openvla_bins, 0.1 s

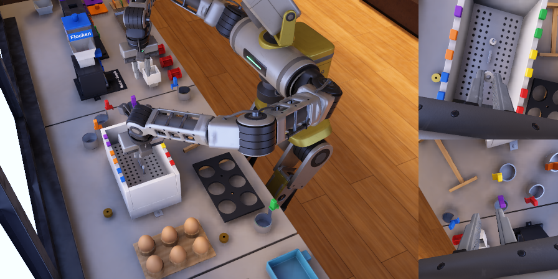R -220 -217 1402, -2 66 75, -91 29 -29, 26. L -197 37 1227, -16 41 90, 91 -30 29, 15. Base. Camera 1070, 0 -70 -71

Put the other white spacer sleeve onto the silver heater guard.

128 128 128 128 128 128 59 128 133 134 128 128 128 1 128 128 128
